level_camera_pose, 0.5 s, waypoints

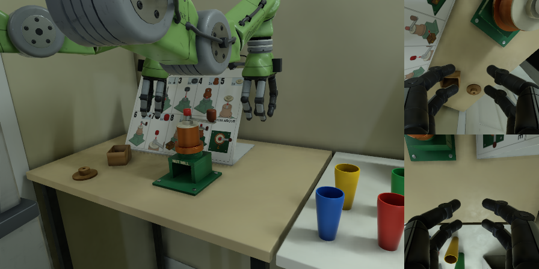R 135 189 760, -1 100 0, 53 0 85, 32, tips 18 -24 147, 18 24 147, -18 24 147, -18 -24 147. L -150 183 838, -19 98 -1, 1 -1 -100, 46, tips 18 30 147, 18 -33 146, -18 -29 147, -18 29 147. Base. Camera 1160, -2 30 95, 100 6 0
R534547440499600500553500585032t500500500i500500500m500500500r500500500 L463546460481598499501499400046t500500500i500500500m500500500r500500500 B500500500

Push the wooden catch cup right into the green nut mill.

R534547440500600500553500585032t500501500 L445559471485597483575500434057t500506500i500495500m500491500r500508500
